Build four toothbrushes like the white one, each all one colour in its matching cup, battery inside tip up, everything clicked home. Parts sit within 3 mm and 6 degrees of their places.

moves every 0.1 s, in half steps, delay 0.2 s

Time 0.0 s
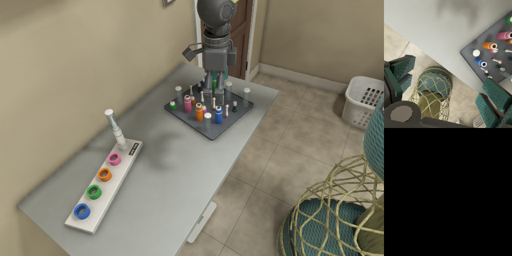C547 R511605385500600500521500598112e595468422

hold
B500500503
B500500510
B500500520
R499500496 B500500530
B500500539
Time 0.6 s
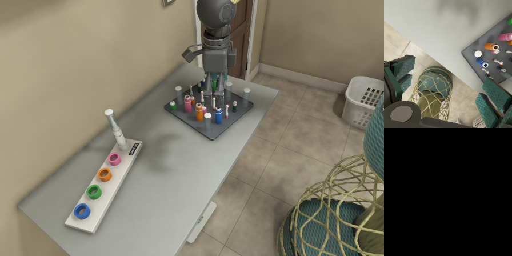C547 R510605382500600500520500598112e594468421

B500500548
R500500498 B500500556
B500500563
B500500569
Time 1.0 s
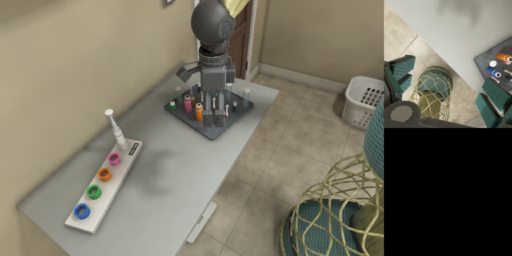C547 R507605362500600500507500600112e586468412

B500500574
R500498498 B500500578
B500500580
R502500498 B500500582
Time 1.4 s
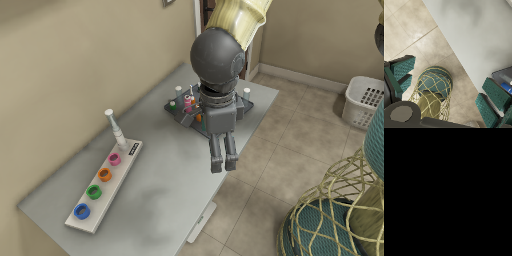C547 R507605328500600500486500599112e575468395

R502500498 B500500581
B500500579
B500500576
B500500573
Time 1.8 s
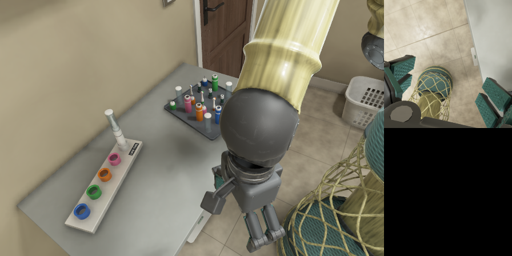C547 R517605290500600500462500593112e566468371

B500500568
B500500561
R499500502 B500500554
B500500546
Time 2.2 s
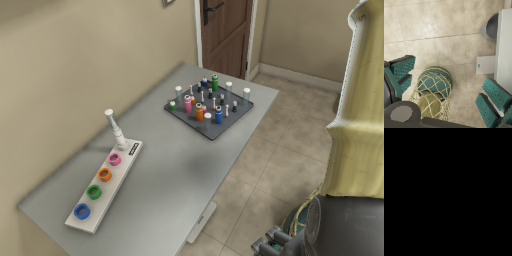C547 R532605260500600500444500583112e563468349

B500500537
B500500527
R500498503 B500500518
R499498504
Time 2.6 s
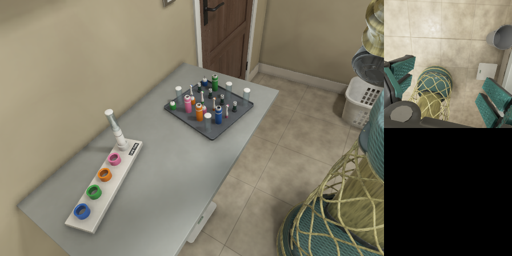C547 R544605243500600500433500575112e564468334

B505500501
R499500502 B514500499
B525500499
B535500499
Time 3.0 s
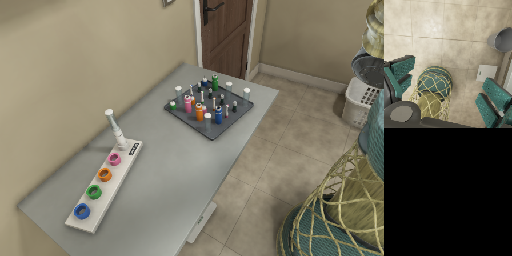C547 R546604241499600500432500573112e563468331

B545500499
B553500499
B558500498
B562500498
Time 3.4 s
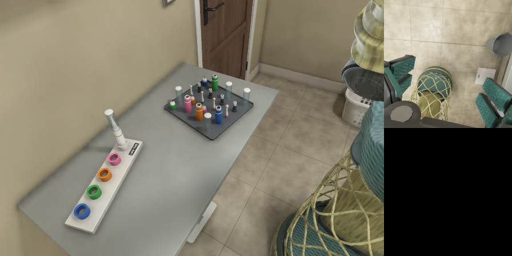C547 R533605230500600500432500573112e553468321

B565500499
B565500499
B564500499
B560500499
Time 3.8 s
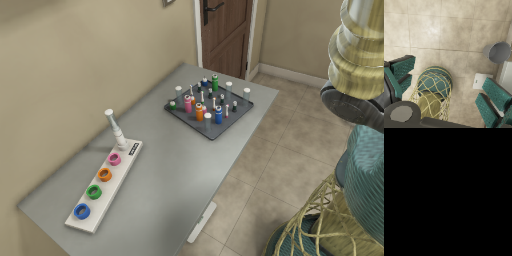C547 R513605212500600500432500574112e533468304

B555500499
B547500499
B539500499
B529500499
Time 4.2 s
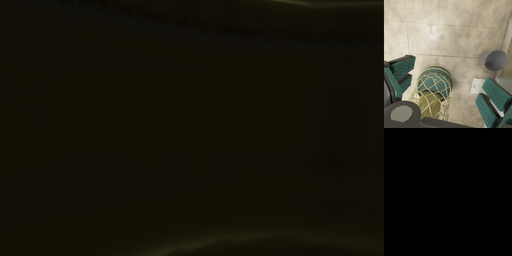C547 R494605195500600500432500574112e514468286

B517500499
hold
B501500496
B500500488
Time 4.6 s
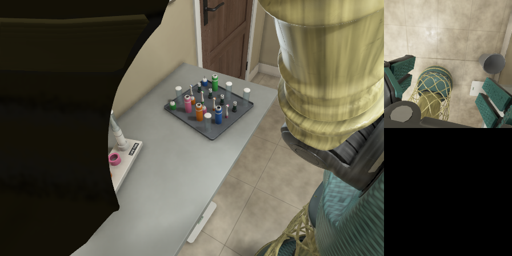C547 R485605188500600500433500574112e505468278

B500500479
R496502502 B500500471
B499500463
B499500456
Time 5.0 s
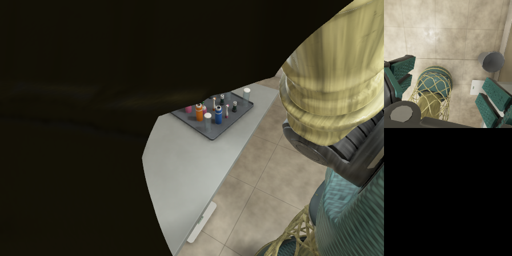C547 R481605193500600500436500577112e504468281

B500500449
B500500442
R497500501 B500500436
B500500432
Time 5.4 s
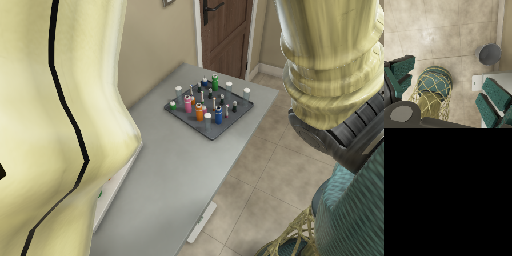C547 R469605212500600500447500585112e504468295

B500500427
B500500423
B500500420
B500500418
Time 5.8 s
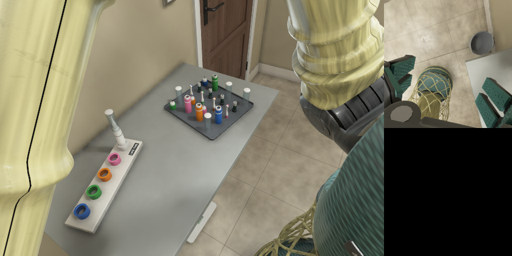C547 R455605243500600500466500594112e506468316

R502500502 B500500417
B500500416
B500500417
B500500418
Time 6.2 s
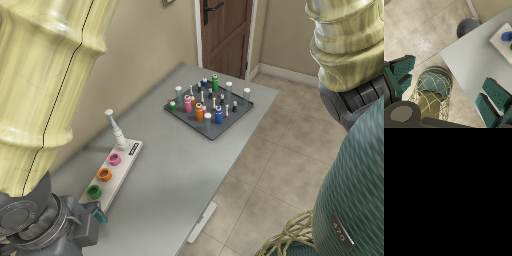C547 R448605282500600500490500600112e515468340

B500500421
B500500424
B500500427
B500500432
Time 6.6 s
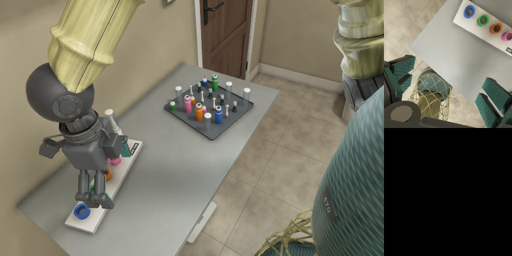C547 R450605321500600500515500599112e529468361

B500500437
R499500498 B500500443
R499500496 B500500448
B500500456
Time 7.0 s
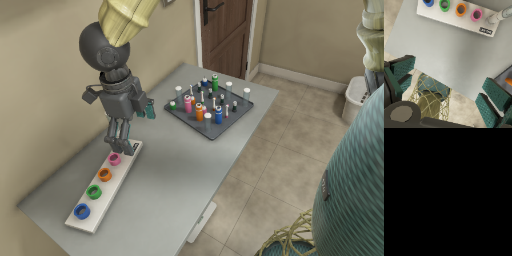C547 R459605351500600500534500594112e545468375

B500500464
B500500472
R498500497 B500500480
B500500488
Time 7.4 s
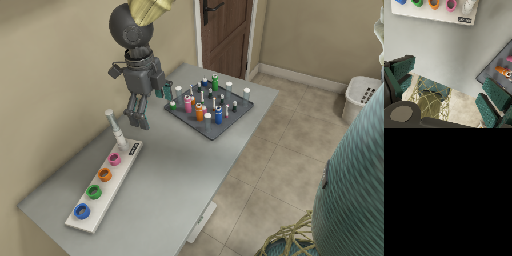C547 R467605369500600500546500589112e557468382

R498500497
hold
hold
hold
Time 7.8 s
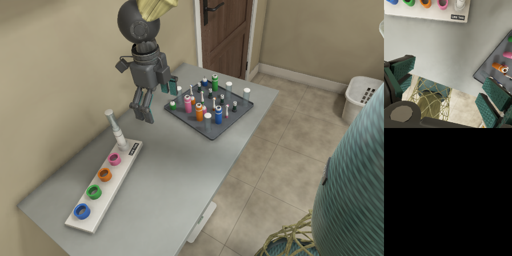C547 R469605373500600500548500588112e560468384

hold
R508506509500496500500
R519512519500490500500
R534524536500484500500
R548532550500478500460
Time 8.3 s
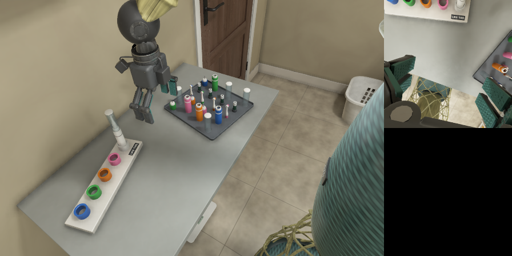C547 R470606373500600500547500588112e560468385

R556538560500472500460
R562542565500470500460
R564546566500470500460e533518572
R565546568500470500465
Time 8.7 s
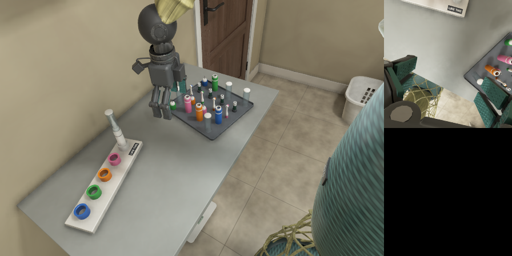C547 R479612383500600500533500595101e565469394

R564544569502468499500
R563542567502468499500
R562542565502470499500
R563544567500470500500e540526565
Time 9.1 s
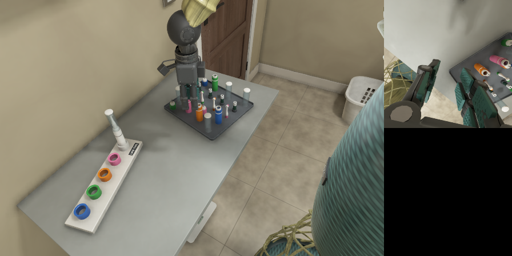C547 R493622399500600500510500600041e573473410

R563546567500470500500e541530566
R562548565502470499500e538530558
R555548558502472499500
R546548547502476499500
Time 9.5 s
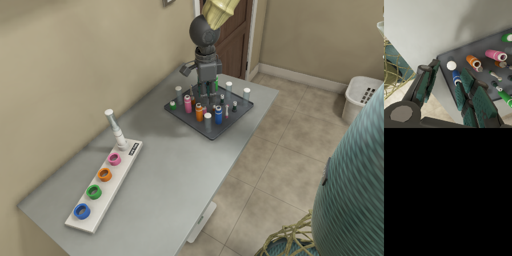C547 R507631413500600499487501599041e582479424

R529540532502486499500
R514530515502494499500
R505514504
R502504499
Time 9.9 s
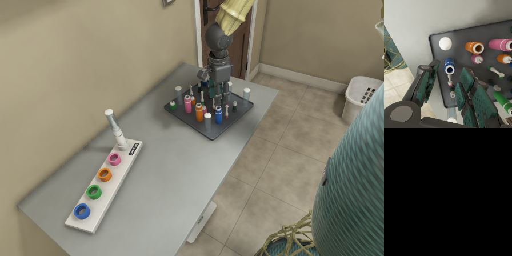C547 R517641424500600499470501595041e586485433

hold
R500500500500500500500
hold
R497512499
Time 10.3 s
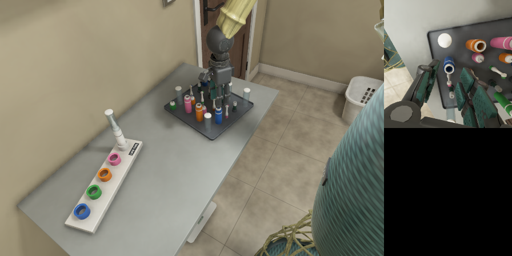C547 R517643424500600500469500595041e584486433

R494526499
R494548499
R497564499e441528504
R500560500
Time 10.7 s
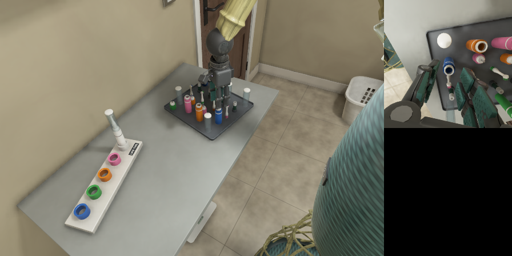C547 R517646424500600500469500595041e581487433

R500544500
R500524500
R500510500
R500502500
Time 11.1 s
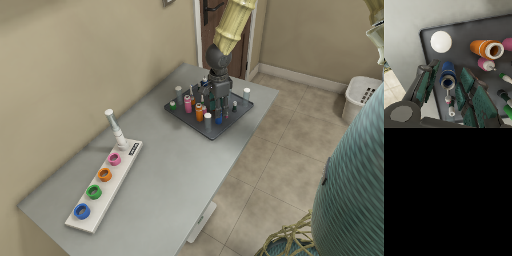C547 R516658424500600500469500595041e570493434

hold
hold
R499500498500500500460
hold
hold
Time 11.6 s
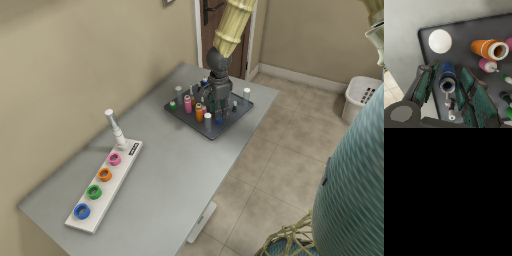C547 R517660425500600500469500595041e568493433

hold
hold
hold
R500484500
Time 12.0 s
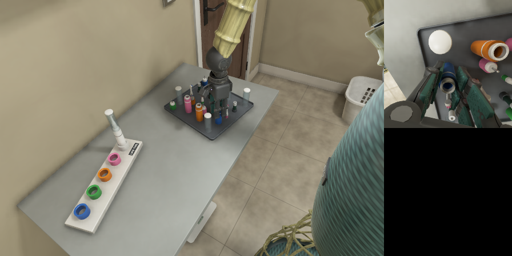C547 R516660424500600500469500595025e568493433

R500464500
R502434499
R501414497e584464502
R492406491e582464499
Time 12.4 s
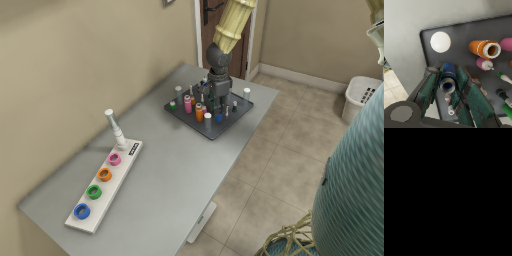C547 R516655425500600500469500595025e572492433

R480414482500502500500e557470490
R456432464500506500500
R433454445500510500500
R419474433499512498500
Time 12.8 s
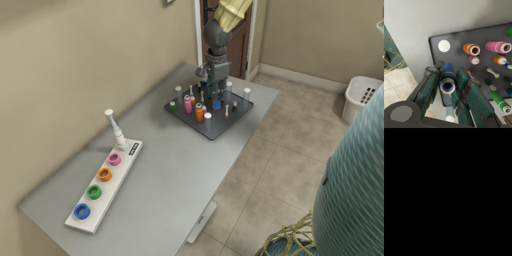C547 R513636422499600500470500596025e587484432

R415488430499514498500
R413498431500514500500e416504455
R414502429499514503500e419508456
R412504425499514503500e418510452
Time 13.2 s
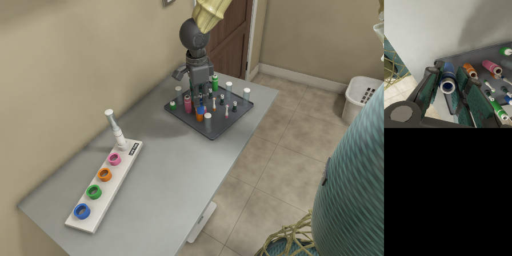C547 R496631408501600500480500598025e575481422

R411504428498514501500
R411504428498514501500
R412504430499514503500
R414504429501514502500
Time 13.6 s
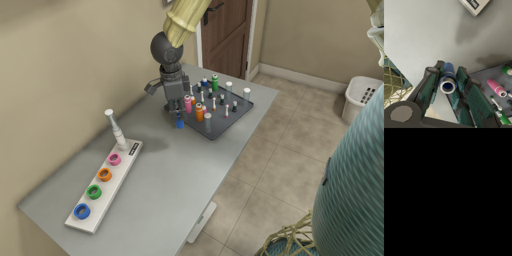C547 R477632392501600500490500599025e557483412

R414504429501514502500e432524448
R412504430500514500500e435528451
R413504432498514501500e437530447
R413504431499514503500e439530444
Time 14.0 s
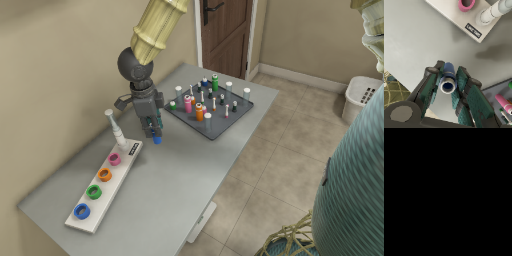C547 R458633377501600501500499600025e541487399

R413504427499514503500e441534442
R412504430501514502500e443536441
R412506430501514502500
R412504430499514503500
